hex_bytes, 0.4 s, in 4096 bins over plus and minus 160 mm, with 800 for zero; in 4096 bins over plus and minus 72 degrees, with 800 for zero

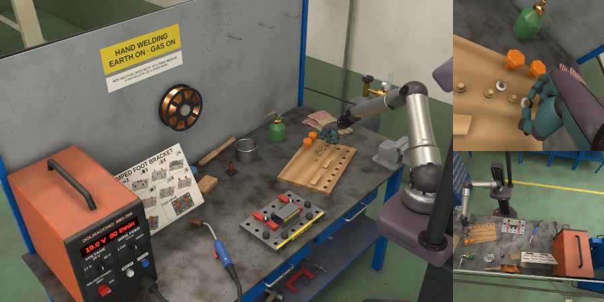R 442 1275 1889, 0 100 0, -64 0 77, 9, tips 18 30 107, 18 62 108, 7 45 63, -10 42 57, -22 41 51. Base. Camera 1332, -3 57 82, 100 5 0

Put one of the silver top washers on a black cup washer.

AD571B5A2800800800FFF800800800800800800800800800800800800800800800800800800
